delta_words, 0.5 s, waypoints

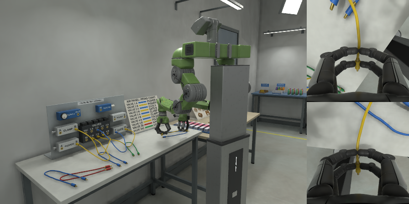R 232 512 1635, 0 100 0, 54 0 84, 0, tips 19 -8 132, 18 7 131, -18 11 130, -18 -12 130. L 65 512 1574, 1 100 0, 94 0 -35, 0, tips 18 9 131, 18 -7 130, -18 -12 130, -18 12 130. Base. Camera 578, 0 16 99, 100 2 0

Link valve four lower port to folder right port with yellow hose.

R left 36 up 87 away 67 tipaway 0t500522480i500468471m500472477r500530476 L left 31 up 87 away 63 ccw 6 open 1t500478482i500531473m500530475r500471476 B500500500
